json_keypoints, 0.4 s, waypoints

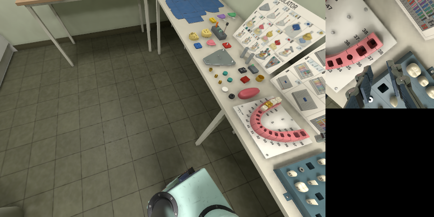R 566 14 123, 0 1 -100, 78 -63 -1, 31. Base. Camera -47 193 614, 24 43 -87, 87 -49 0
{"arm": {"points": [566.1, 13.6, 243.2, 545.7, 30.2, 123.4, 585.4, -1.7, 123.0]}, "base": [0.0, 0.0, 0.000]}

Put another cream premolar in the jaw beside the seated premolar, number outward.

{"arm": {"points": [582.4, -91.7, 231.7, 557.6, -84.1, 111.9, 606.2, -99.4, 111.6]}, "base": [0.0, -0.2, 0.000]}
